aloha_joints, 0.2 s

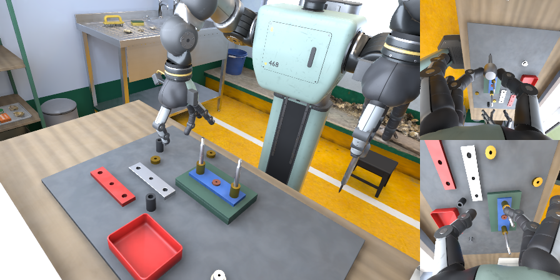R joints 124 16 -119 90 -71 33 -13, 564 -91 170, 0 0 -100, -99 11 0, 50, tips 0 -35 145, 23 101 131, 0 33 147, -23 101 130. L joints 152 33 -140 98 -76 46 -48, 515 289 295, 0 -1 -100, 99 -10 0, 20, tips 0 21 145, 23 -78 145, 0 -17 146, -23 -78 145. Torso joints 674. Base. Camera 997 300 532, -70 -47 -54, -60 80 8
[2.656, 0.583, -2.443, 1.717, -1.333, 0.810, -0.832, 0.16, 0.000, 0.021, 0.145, 0.023, -0.078, 0.145, 0.000, -0.017, 0.146, -0.023, -0.078, 0.145, 2.171, 0.276, -2.082, 1.566, -1.245, 0.573, -0.228, 0.40, 0.000, -0.035, 0.145, 0.023, 0.101, 0.131, 0.000, 0.033, 0.147, -0.023, 0.101, 0.130, 0.674, 0.000, 0.000, 0.000]

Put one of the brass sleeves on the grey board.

[2.655, 0.583, -2.443, 1.716, -1.333, 0.809, -0.831, 0.04, 0.000, 0.008, 0.140, 0.023, -0.079, 0.145, 0.000, 0.002, 0.137, -0.023, -0.079, 0.145, 2.220, 0.237, -2.039, 1.639, -1.234, 0.609, -0.108, 0.40, 0.000, -0.035, 0.145, 0.023, 0.102, 0.130, 0.000, 0.033, 0.147, -0.023, 0.102, 0.129, 0.674, 0.000, 0.000, 0.000]
